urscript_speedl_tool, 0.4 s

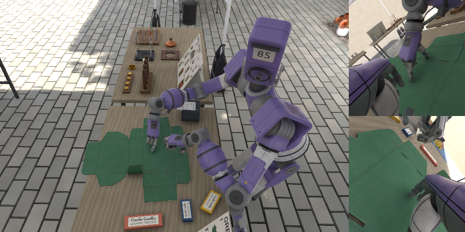R -109 1095 988, -23 97 -4, 8 -2 -100, 73, tips 11 -15 121, 15 103 124, 6 44 74, -10 40 66. L 10 1023 877, -15 99 7, 88 16 -44, 28, tips 16 -17 106, 16 -77 108, 6 -44 74, -10 -40 66. Base. Camera 1108, 1 67 74, 100 -1 0

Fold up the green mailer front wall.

speedl(in_tool([0.000, 0.000, 0.000, 0.00, 0.00, 0.00]), a=5) # right
rq_move(102) # right
set_thumb([0.000, 0.000, 0.000]) # right
set_index([0.000, 0.000, 0.000]) # right
set_middle([0.000, 0.000, 0.000]) # right
set_ring([0.000, 0.000, 0.000]) # right
speedl(in_tool([0.211, 0.039, 0.096, -0.15, 0.00, -0.05]), a=5) # left
rq_move(182) # left
set_thumb([0.000, 0.000, 0.000]) # left
set_index([0.000, 0.000, 0.000]) # left
set_middle([0.000, 0.000, 0.000]) # left
set_ring([0.000, 0.000, 0.000]) # left
set_base([0.000, 0.000, 0.000])
